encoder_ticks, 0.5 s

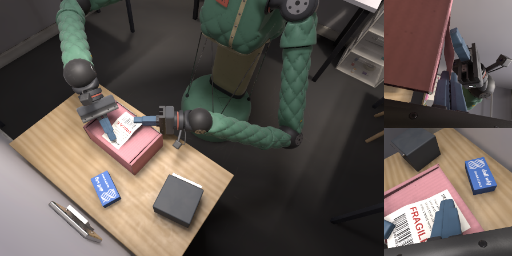R joints 74 38 -71 98 -91 51 -13, 876 -3 109, 29 71 -64, 92 -38 0, 0. L joints 30 30 -32 118 -124 31 82, 784 22 109, 61 -79 0, 0 0 100, 0. Torso joints 528. Base. Camera 1054 367 788, -45 -23 -86, -57 82 8
2891,2475,1239,3160,1007,2627,1894,0,2385,2390,1686,3387,636,2403,2986,0,528,0,0,2048

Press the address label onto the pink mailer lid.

2889,2475,1237,3160,1006,2623,1893,0,2396,2394,1682,3385,647,2405,2987,12,529,0,0,2048
